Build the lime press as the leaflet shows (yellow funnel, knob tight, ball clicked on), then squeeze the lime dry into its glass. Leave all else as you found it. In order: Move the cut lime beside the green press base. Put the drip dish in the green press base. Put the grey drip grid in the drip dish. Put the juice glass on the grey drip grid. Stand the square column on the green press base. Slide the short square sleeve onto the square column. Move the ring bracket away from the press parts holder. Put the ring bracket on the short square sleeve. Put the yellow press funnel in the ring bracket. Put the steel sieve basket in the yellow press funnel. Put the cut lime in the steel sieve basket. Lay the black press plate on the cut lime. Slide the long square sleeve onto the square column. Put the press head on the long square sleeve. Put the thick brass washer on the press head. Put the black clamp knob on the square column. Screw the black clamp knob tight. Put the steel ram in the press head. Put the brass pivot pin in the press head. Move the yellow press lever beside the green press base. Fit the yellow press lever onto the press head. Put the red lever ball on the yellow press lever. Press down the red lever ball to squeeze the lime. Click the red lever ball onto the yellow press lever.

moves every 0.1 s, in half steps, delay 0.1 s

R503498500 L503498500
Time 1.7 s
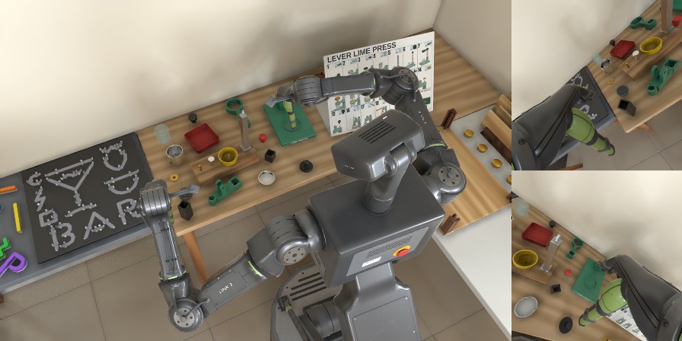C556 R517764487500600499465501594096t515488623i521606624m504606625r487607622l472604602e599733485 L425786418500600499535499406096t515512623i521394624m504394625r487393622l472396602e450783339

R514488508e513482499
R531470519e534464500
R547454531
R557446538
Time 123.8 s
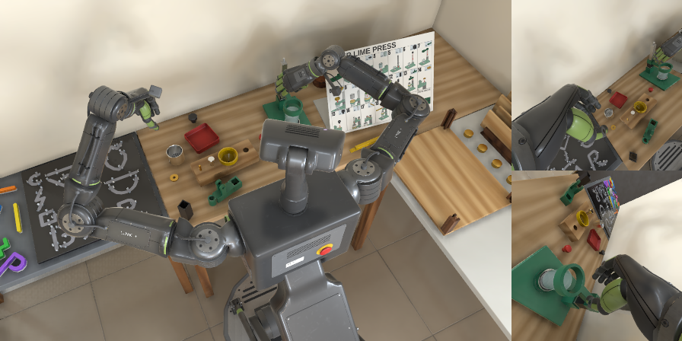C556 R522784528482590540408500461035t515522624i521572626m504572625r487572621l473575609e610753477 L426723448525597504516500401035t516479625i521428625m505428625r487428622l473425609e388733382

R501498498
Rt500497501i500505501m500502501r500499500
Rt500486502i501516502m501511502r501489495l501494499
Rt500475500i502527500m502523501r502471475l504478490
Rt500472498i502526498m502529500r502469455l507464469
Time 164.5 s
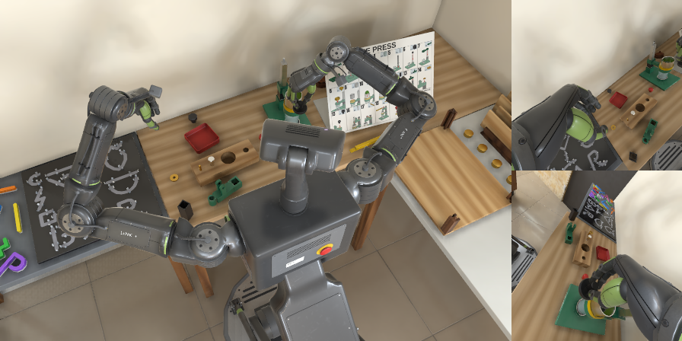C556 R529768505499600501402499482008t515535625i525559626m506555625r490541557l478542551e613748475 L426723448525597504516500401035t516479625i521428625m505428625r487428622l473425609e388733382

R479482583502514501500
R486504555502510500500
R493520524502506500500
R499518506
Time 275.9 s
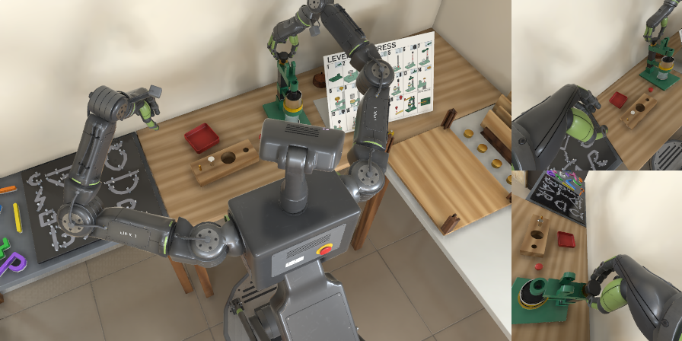C556 R516756545499600500400499504030t515523625i524567626m506568625r490540566l479539559e581728487 L426723448525597504516500401035t516479625i521428625m505428625r487428622l473425609e388733382

R502500500500514500500t502516497i498491498m500495498r500500499l500500499
R502498500500540500500t503530491i498485496m499489495r500500497l500500497
R502498500500568500500t505538485i497481493m499485493e553486481
R502498500500582502500m499485493r500500497
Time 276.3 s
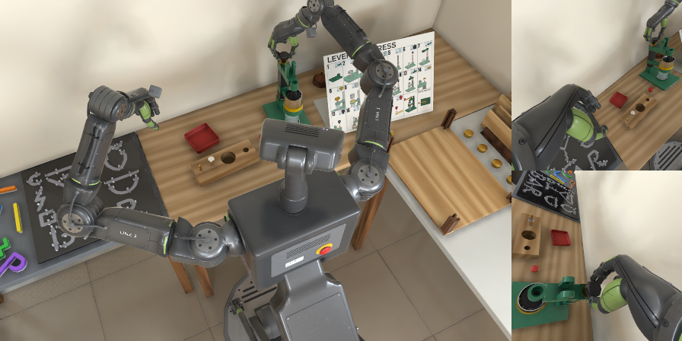C556 R516756545500600500402500519027t513523625i524565626m506567625r490540565l479539558e585728486 L426723448525597504516500401035t516479625i521428625m505428625r487428622l473425609e388733382

R500498498499586502500t507537486i496481493m499483493r500500497l501501498e534468478
R500498500499586502500t506529490i497484495m500486495l501501498
R500498500498584500500t507528491i498485495m500487495r500500497l501501498
R498498500498586500500t508532488i498483494m500485494r500500497l500500498
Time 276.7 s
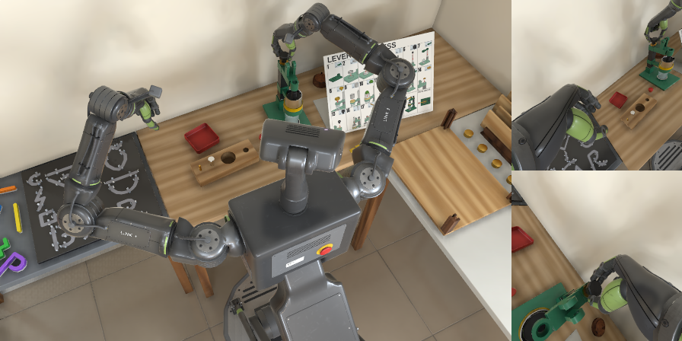C556 R516756545499600500432499573026t512525624i524565626m506567625r490540561l479540555e593722482 L426723448525597504516500401035t516479625i521428625m505428625r487428622l473425609e388733382

R500498500499580502500t509535487i497482494m499483493l500500498e465462498
R500498498500550502500t510537486i496481494m499482493r500501497l500500498
Rl500501498
Rt511537485i495482493
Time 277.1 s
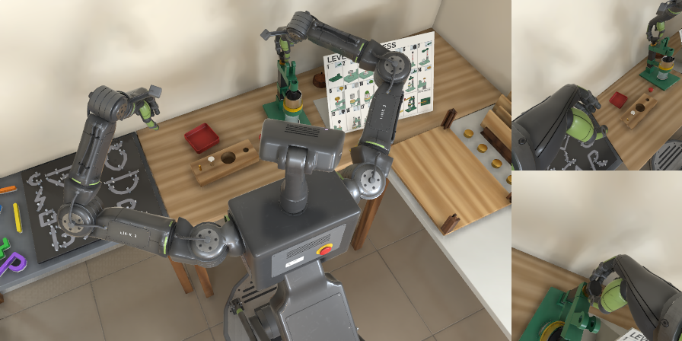C556 R516756545499600501478499598025t511525624i526564626m506567625r490541558l479540552e588715481 L426723448525597504516500401035t516479625i521428625m505428625r487428622l473425609e388733382

hold
Rt512537485r500501499
hold
hold
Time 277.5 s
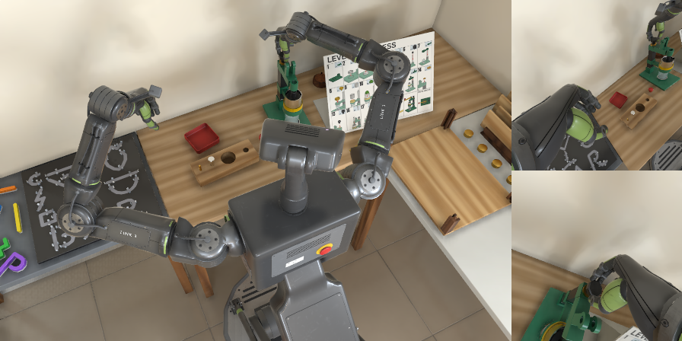C556 R516756545499600501479499598026t511525624i525564626m506567625r490541557l478541551e588715481 L426723448525597504516500401035t516479625i521428625m505428625r487428622l473425609e388733382

hold
hold
R501498498t513537485i496480492r499501499
hold
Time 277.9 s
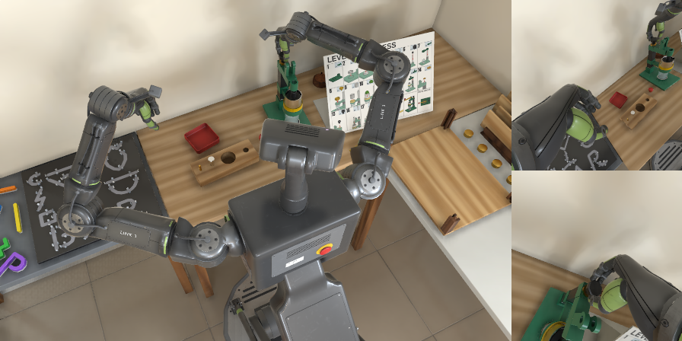C556 R516756545499600501479499598026t512525624i524564626m506567625r490542556l478541551e588715481 L426723448525597504516500401035t516479625i521428625m505428625r487428622l473425609e388733382

R501498496
hold
hold
R500498498500512500500
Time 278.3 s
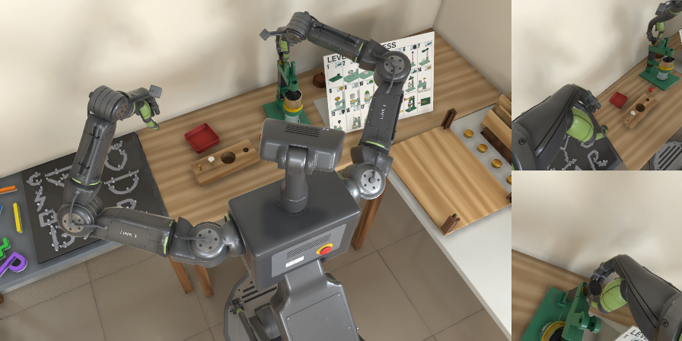C556 R516756545499600501479499598026t515525625i524565626m506566625r490543556l478541551e588715480 L426723448525597504516500401035t516479625i521428625m505428625r487428622l473425609e388733382

R500498498498528500500
R500498498498558500500
R500498498498582500500e429472504
R498498499500560500500t507537485m500484493
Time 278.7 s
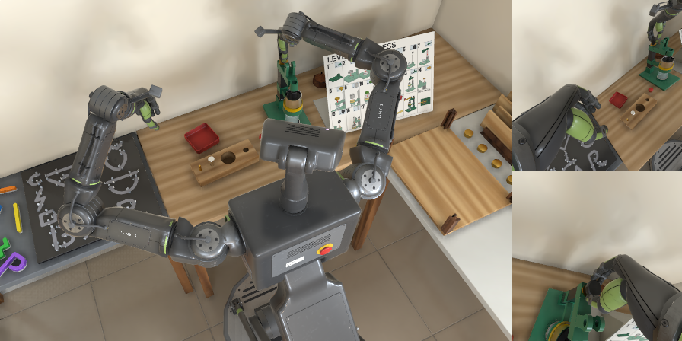C556 R516756545499600500501500600026t516524625i524565626m506566625r490543556l478541551e584713481 L426723448525597504516500401035t516479625i521428625m505428625r487428622l473425609e388733382

hold
hold
R501498498500502500500
hold
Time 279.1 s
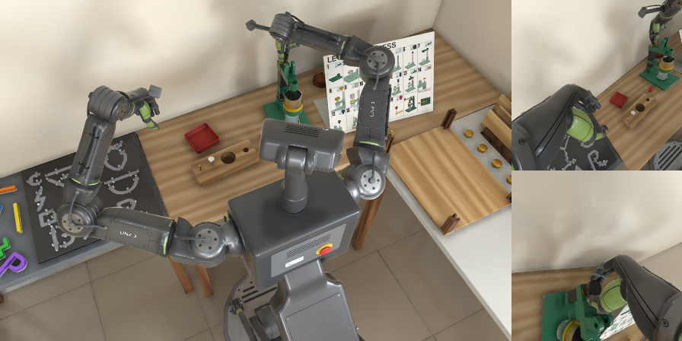C556 R516756545499600501527500596026t514524625i524565626m506566625r490543556l478541551e577710481 L426723448525597504516500401035t516479625i521428625m505428625r487428622l473425609e388733382

hold
R500498498498512500500
R500498498498524500500
R500498500500538500500
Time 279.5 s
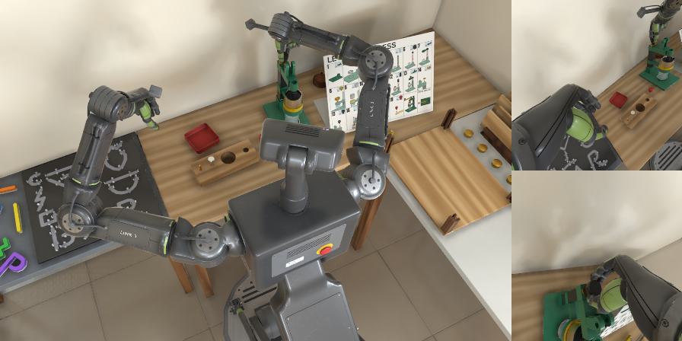C556 R516756545499600500532500595026t514524625i524565626m506566625r490543556l478541551e576710481 L426723448525597504516500401035t516479625i521428625m505428625r487428622l473425609e388733382

R500498500500552500500
R501498498498560500500
R501498498498556500500e436500501
R500498498498536500500t511537485i497480493
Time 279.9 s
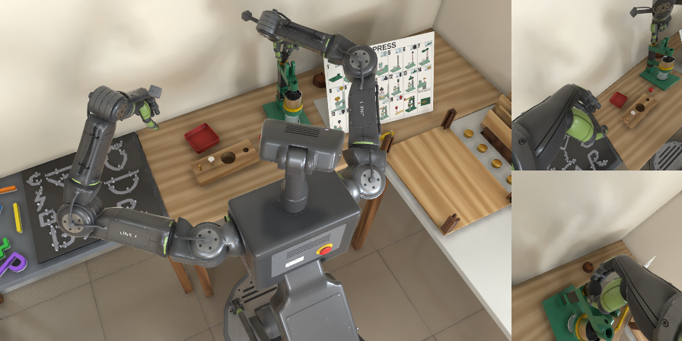C556 R516756546499600500565500576026t513525624i524564626m506567625r490543556l478541551e566710482 L426723448525597504516500401035t516479625i521428625m505428625r487428622l473425609e388733382

hold
R501498498
Rt514537485m499482492
hold
hold
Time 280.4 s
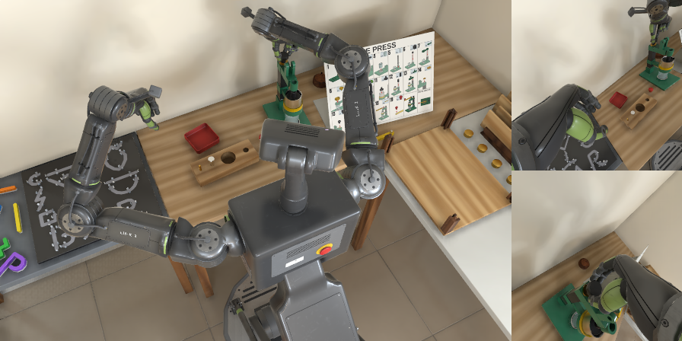C556 R516756546499600500572500569026t511525624i525564626m506567625r490543556l478541551e561710482 L426723448525597504516500401035t516479625i521428625m505428625r487428622l473425609e388733382

R501498498500500500500t508520495i498490497m499490497
R501498498500498500500t499500500i500499500m501500500
R501498498500498500500t500498500i500502500m500502500
R501498498500490502500t500496500i500504500m501504500
R501496498500452502500t502492500i500512500m500510500r500499502l500499502
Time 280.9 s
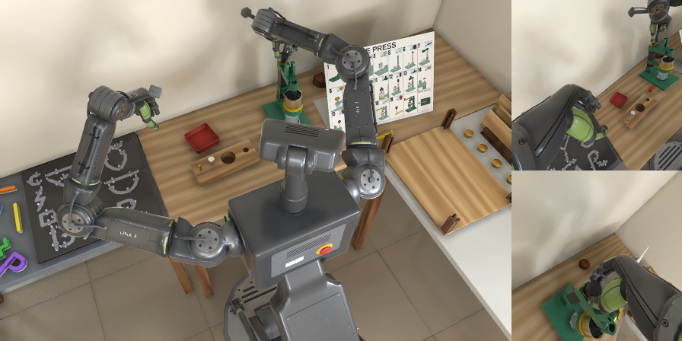C556 R516756546500600500571500571029t510523625i525565626m507569625r490543556l478541551e562710482 L426723448525597504516500401035t516479625i521428625m505428625r487428622l473425609e388733382

R501492498500414500500t503493500i499512500m500511500r501497503l501497503
R505490497502398500500t503497500i499507500m500505500r500498506l501498505e597508493
R505494497502394500500t503500500m500499500r500499504e595520492
R503498497502394500500t502501500
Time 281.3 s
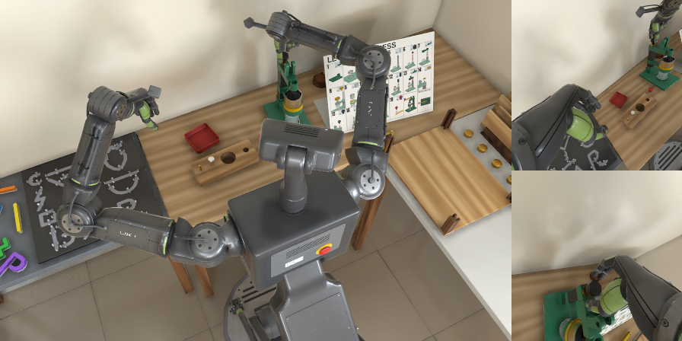C556 R516755545500600500523500597047t513516624i525577626m507579625r490540559l479539554e578710481 L426723448525597504516500401035t516479625i521428625m505428625r487428622l473425609e388733382

R501502498500396500500t501501500i499499500r500500502l500500502
R502502500500400502500r500500502e544542502
R502504500502406501500r500500502l500500502
R501502498502432501500r500500502
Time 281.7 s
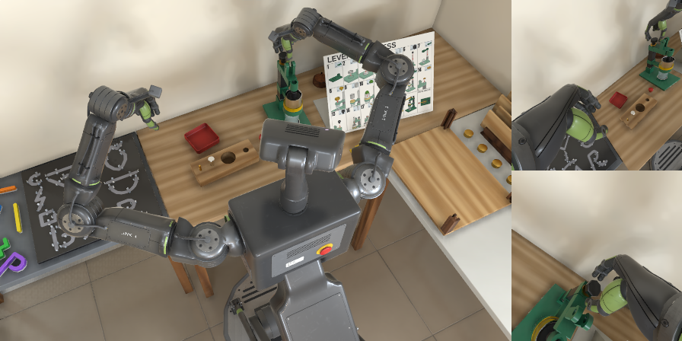C556 R516755545500600499447500585044t515517624i524576626m507576625r490540563l478539557e592719481 L426723448525597504516500401035t516479625i521428625m505428625r487428622l473425609e388733382

R501500498500468502500r500500502l501500502
R500498498500492500500r500500502
hold
Rt500501500i500497500m500498500
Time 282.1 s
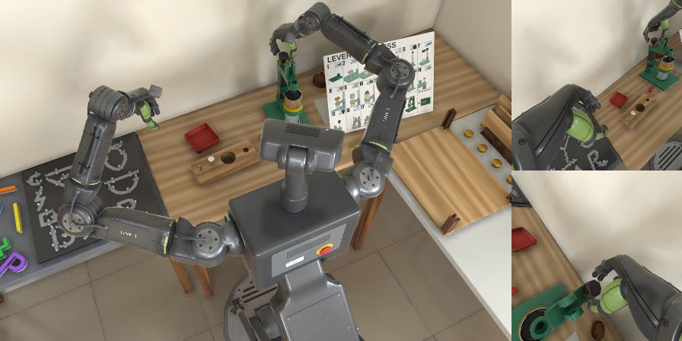C556 R516756545499600500424499565044t515517624i524576626m507576625r490540565l479539559e593723482 L426723448525597504516500401035t516479625i521428625m505428625r487428622l473425609e388733382

R501500498500502500500t500505500i500494500m500495500
R501500498500504500500i500493500m500495500
R502498500500504500500t500505500i500493500m500495500
Rt500504500i500493500m500495500
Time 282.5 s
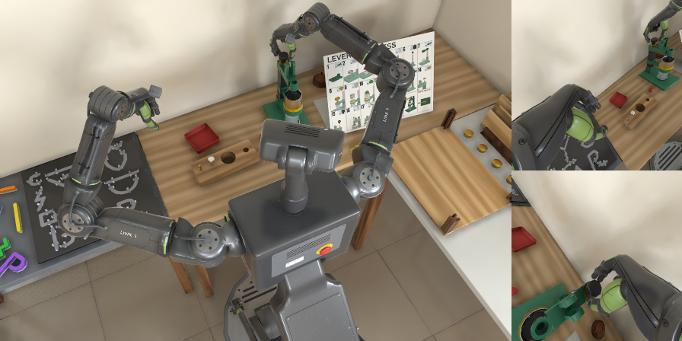C556 R516756545499600500425499566036t515521624i524571626m507572625r490540566l479539560e593723482 L426723448525597504516500401035t516479625i521428625m505428625r487428622l473425609e388733382

R501498498500502500500t500504500i500493500m500495500
R501498498500504500500t500499500i500498499m500495500
R501498498500504500500t501508498i499493498m500496498
R501498496500506500500t502522494i498487496m499491496r500500498l500500498
